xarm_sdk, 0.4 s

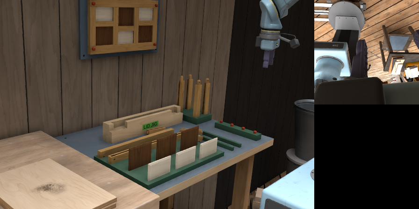R 439 -206 306, 1 -1 -100, 27 -96 2, 61. Base. Camera -202 987 511, 67 -68 -28, -70 -71 5
arm.set_servo_cartesian([438.8, -205.9, 305.5, 179.0, -0.5, 15.4])
arm.set_gripper_position(723)
base.move(0.0, 0.0, 0.0)

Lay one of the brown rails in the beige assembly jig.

arm.set_servo_cartesian([483.2, -130.5, 252.8, 178.4, -1.0, 31.5])
arm.set_gripper_position(664)
base.move(0.0, 0.2, 0.0)
